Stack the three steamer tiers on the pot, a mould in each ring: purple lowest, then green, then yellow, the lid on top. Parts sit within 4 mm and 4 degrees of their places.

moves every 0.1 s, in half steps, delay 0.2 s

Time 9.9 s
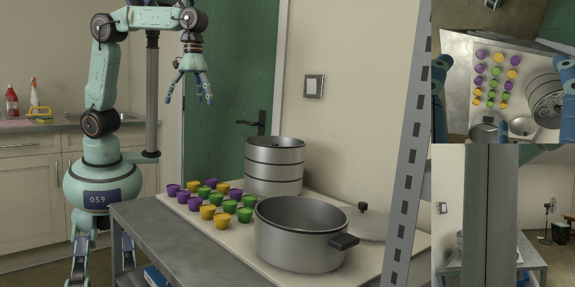C510 R481510527500600500597500525142t500418647i571541647m429541647e403452565

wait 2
R500502500
Re500488500
Re500478500
Re500474500
Re500474500
Re500470500
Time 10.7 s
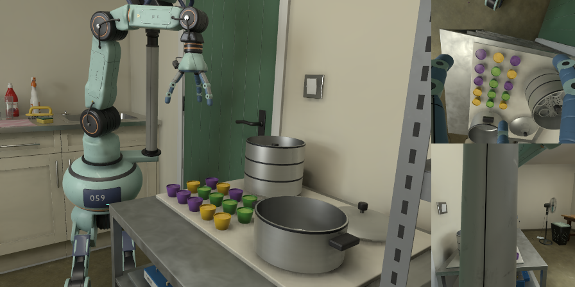C510 R481511527500600500597500525142t500418647i571541647m429541647e403448565

R498502501e500464500
Re502460499
Re503460498
Re503460498
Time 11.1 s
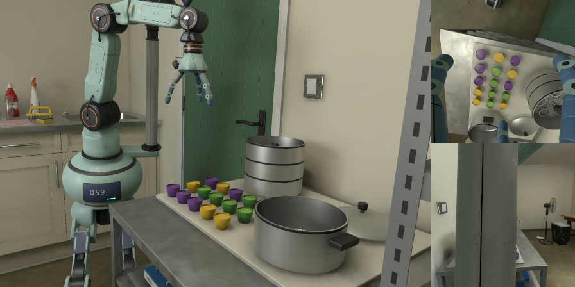C510 R481511527500600500597500525142t500418647i571541647m429541647e403441565

Re505458497
Re508456497
Re508454497
Re509454496
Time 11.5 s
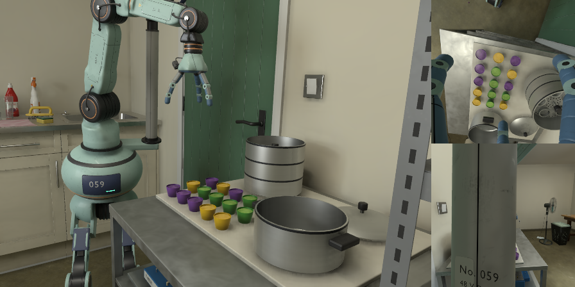C510 R481511527500600500597500525142t500418647i571541647m429541647e405432565

R498500501e509458496
Re509464496
R500500500e508470497
R500496500e508474497
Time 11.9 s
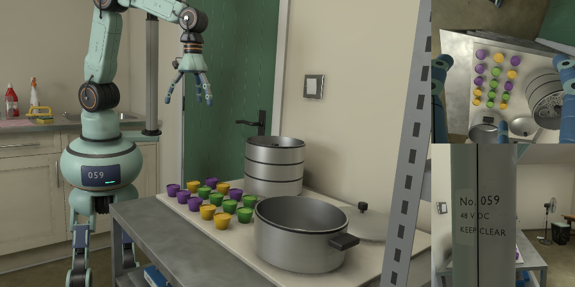C510 R481511527500600500597500525142t500418647i571541647m429541647e407422564

Re506480498
hold
hold
hold
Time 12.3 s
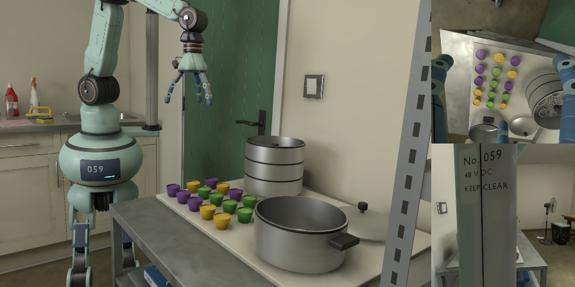C510 R481510527500600500597500525142t500418647i571541647m429541647e408418563

hold
hold
hold
hold
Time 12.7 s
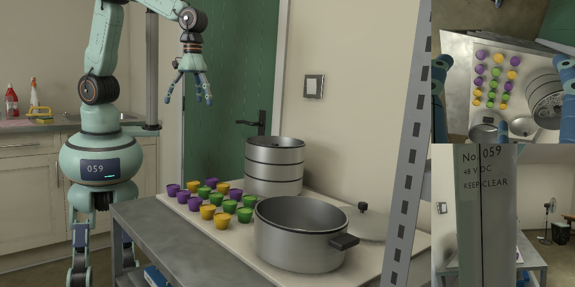C510 R481511527500600500597500525142t500418647i571541647m429541647e408418563

B501499500
B502496500
B505492500
B508487500
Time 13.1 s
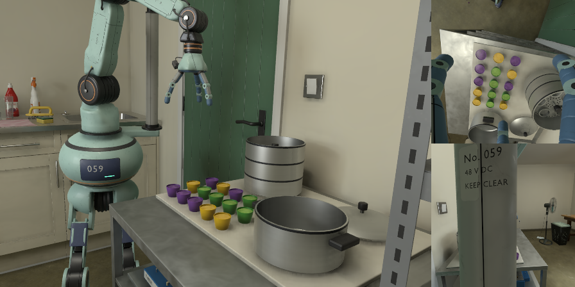C510 R481511527500600500597500525142t500418647i571541647m429541647e407418563

B510483500
B513479500
B515476500
B517473500
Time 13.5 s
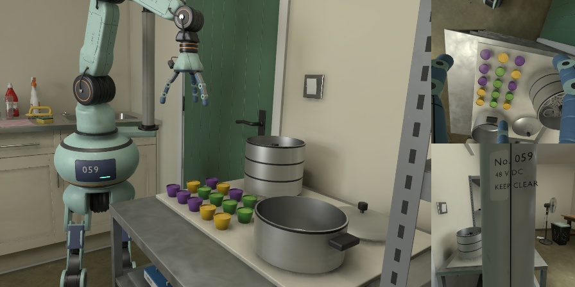C510 R476511521500600500597500525142t500418647i571541647m429541647e402418557

B518470500
B520467500
B521466500
B522464500
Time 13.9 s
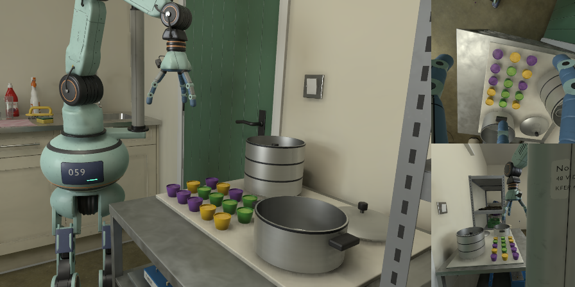C510 R466511511500600500597500525142t500418647i571541647m429541647e391418546

B522463500
B523462501
B523463501
B522463500
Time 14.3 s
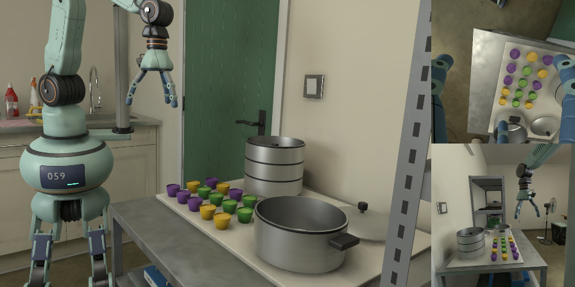C510 R453511497500600500597500525142t500418647i571541647m429541647e378418532

B522464500
B521466500
B520468500
B518471500
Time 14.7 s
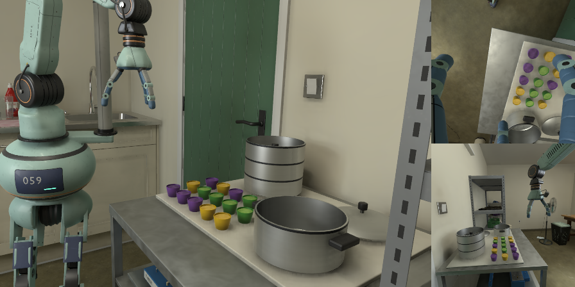C510 R440510484500600500597500525142t500418647i571541647m429541647e365418519

B516473500
B514476500
B512480500
B510484500
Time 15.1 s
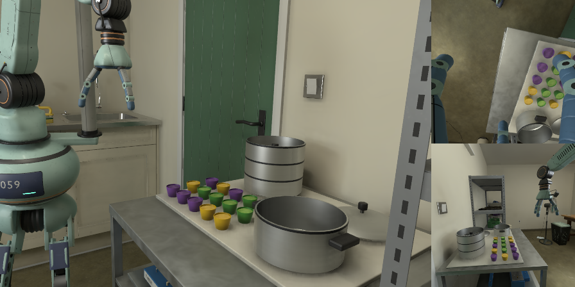C510 R429510473500600500597500525142t500418647i571541647m429541647e355418509

B507488500
B505492500
hold
B502499502
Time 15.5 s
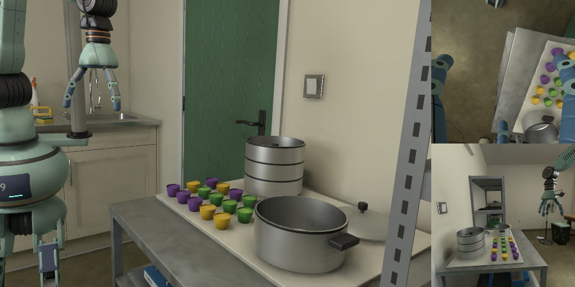C510 R424510467500600500597500525142t500418647i571541647m429541647e351418504

B504498507
B508496513
B512495519
B515493525
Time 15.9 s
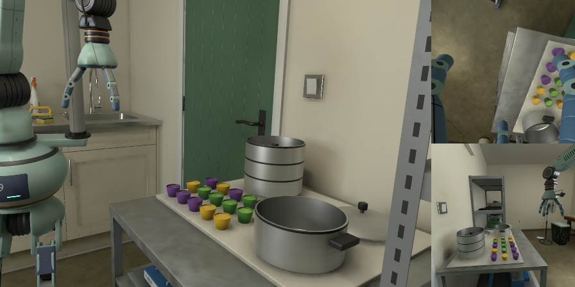C510 R425510468500600500596500527142t500418647i571541647m429541647e351418502

B519492530
B522490536
B525489541
B529488546
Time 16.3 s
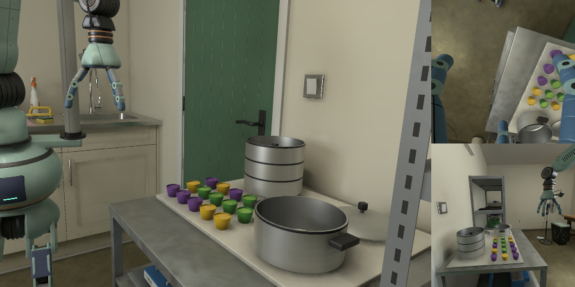C510 R427510468500600500594500534142t500418647i571541647m429541647e351418495

B532487551
B535486555
B537485559
B540484564
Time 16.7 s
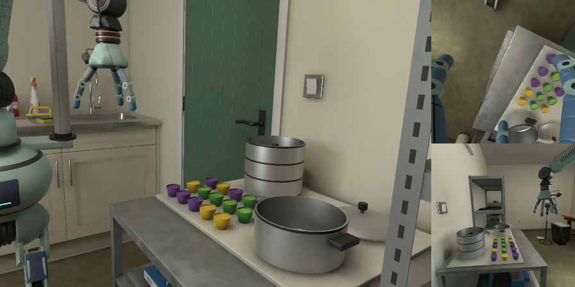C510 R432510468500600500588500548142t500418647i571541647m429541647e353418484

B542483568
B544482570
B547482575
B549481578
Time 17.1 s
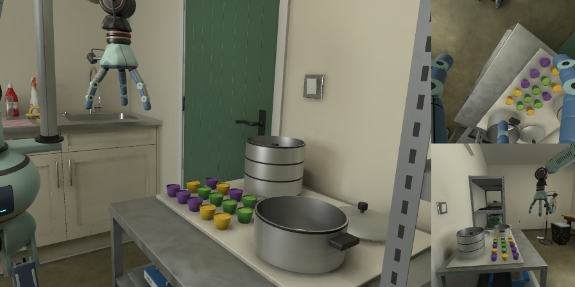C510 R439510470500600500577500564142t500418647i571541647m429541647e358418470

B551481580
B552480582
B552480582
B552480583
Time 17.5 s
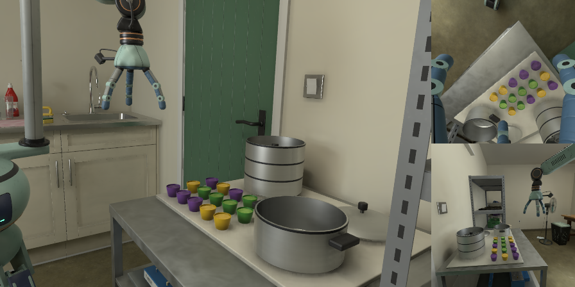C510 R446510474500600500559500581142t500418647i571541647m429541647e368418455

B554480585
B554480584
B554480585
B552480584
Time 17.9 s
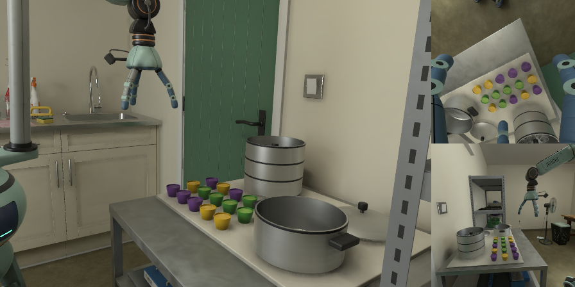C510 R452510481500600500536500593142t500418647i571541647m429541647e382418442

B551480582
B552480582
B550481579
B548482576
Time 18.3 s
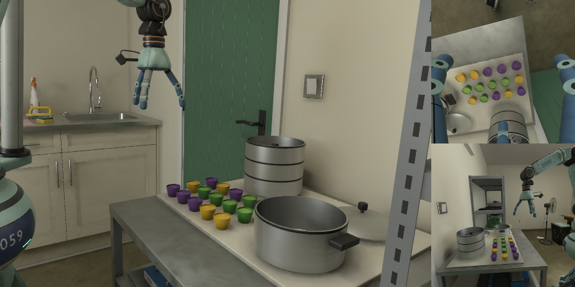C510 R457510489500600500511500599142t500418647i571541647m429541647e399418433

B547482574
B545483571
B543483570
B541483565
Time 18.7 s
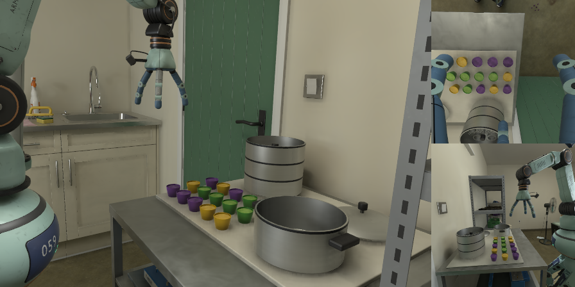C510 R459510497500600500488500599142t500418647i571541647m429541647e415418429

B538484560
B536486557
B532487552
B529488548
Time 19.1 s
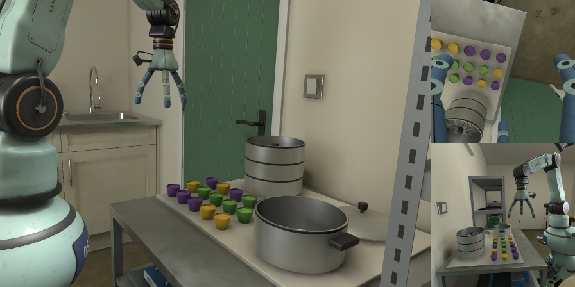C510 R460510503500600500469500595142t500418647i571541647m429541647e430418429

B527489543
B523490536
B520491532
R500500500 B516493526
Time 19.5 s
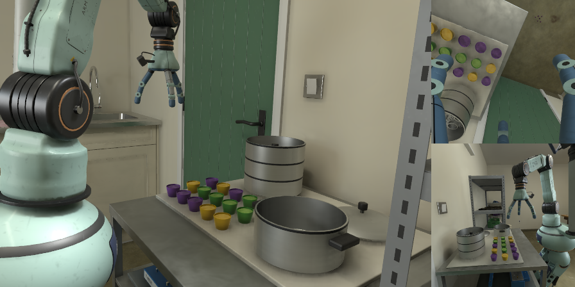C510 R459510509500600500456500590142t500418647i571541647m429541647e439418430

B512494521
B509496515
B505498508
hold
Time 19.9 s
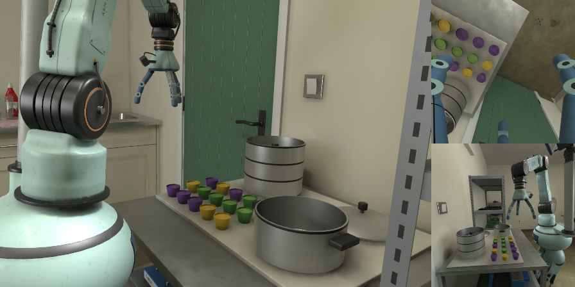C510 R459511511500600500449500586142t500418647i571541647m429541647e444418431

hold
hold
hold
hold
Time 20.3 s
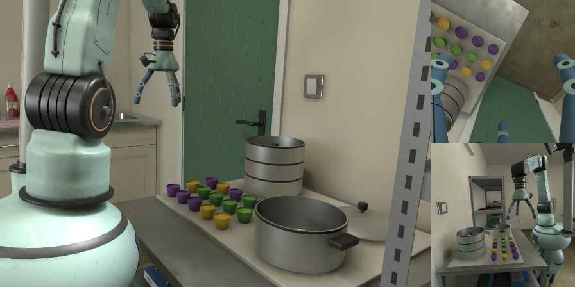C510 R459510512500600500448500586142t500418647i571541647m429541647e444418431

hold
hold
R511504502t500507500i494497500m506497500
R528508506t500512500i490494500m510494500
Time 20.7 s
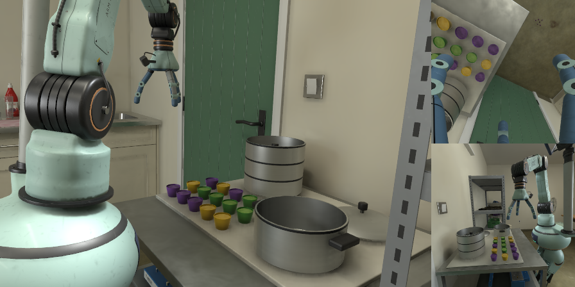C510 R459510512500600500448500586142t500418647i571541647m429541647e444418431

R551514510t500511500i490494500m510494500
R572520513t500509499i491495499m509495499
R589528516t500506500i491495500m509495500
R600530519t500505500i490495500m510495500
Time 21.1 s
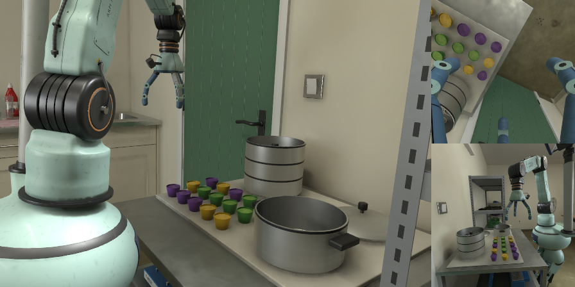C510 R467513513500600500448500586124t500430647i561535647m439535647e448420435

R603530519t500505500i490494500m510494500
R606532520t500507500i490494500m510494500
R607532519t500508500i490494500m510494500
R606532520t500508500i490494500m510494500
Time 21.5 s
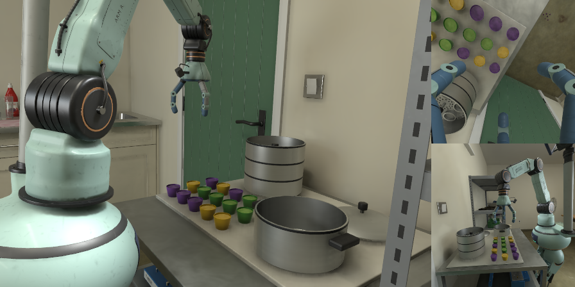C510 R489519517499600500448500586102t500437647i549529647m451529647e457426445

R604532521t500508500i490494500m510494500
R606532520t500508500i490494500m510494500
R606532520t500509500i489494500m511494500
R606532520t500510500i489494500m511494500
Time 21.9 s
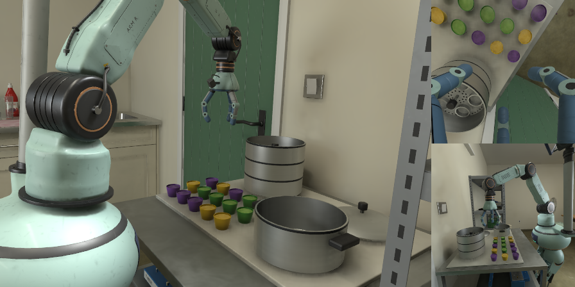C510 R512526522499600500448500586078t500447647i538522647m462522647e470437454

R604532521t500512500i491495500m509495500
R604532521t500512500i495497500m505497500
R593530519t500512500i497498500m503498500
R576526515t500503499i498499499m502499499
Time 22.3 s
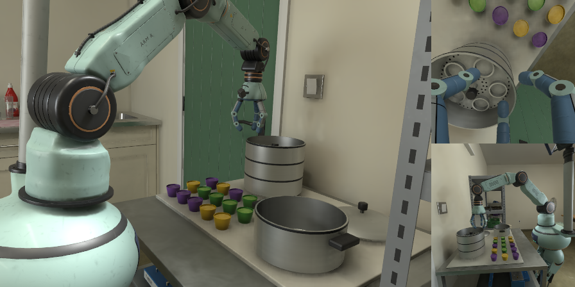C510 R535533526499600500448500585052t500459647i526515647m474515647e484454462

R553520511t500507498i489493496m511493496
R530514507t500505500i499500500m501500500
R514506503t500508498i492495497m508495497
Rt500501501i505503502m495503502
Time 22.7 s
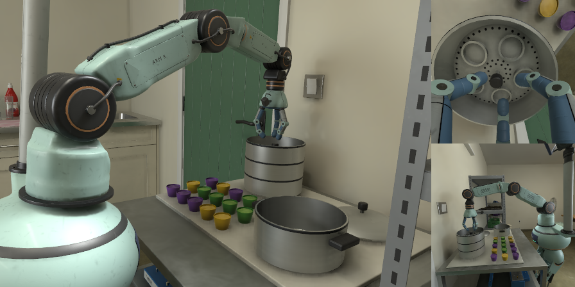C510 R550538529499600500448500585036t500468646i520512645m480512645e492468466

Rt500500501
hold
R500502500
R503514501
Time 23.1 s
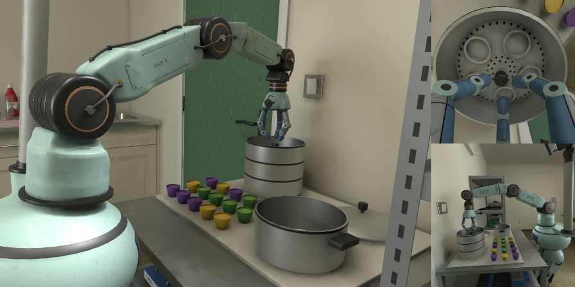C510 R551539529500600500448500586038t500472646i523513646m477513646e492469466

R504526500
R505532497
R503530498
R502522499
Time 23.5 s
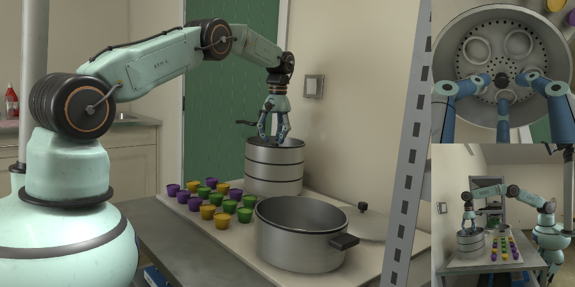C510 R552543529500600500448500586040t500472647i524514647m476514647e493470466

R500514500
R500508500
hold
hold
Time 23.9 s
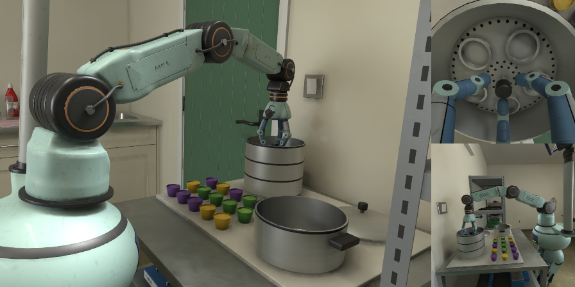C510 R552547529500600500448500586040t500472647i524514647m476514647e493472466

hold
Rt500512500i489494500m511494500
hold
Rt500513500i489493500m511493500
Rt500504499i495497498m505497498
